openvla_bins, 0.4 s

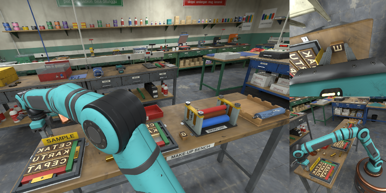R -517 213 699, 5 90 43, -29 -40 87, 41. Camera 498, -5 -90 -43

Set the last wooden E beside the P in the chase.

138 94 111 128 128 128 76
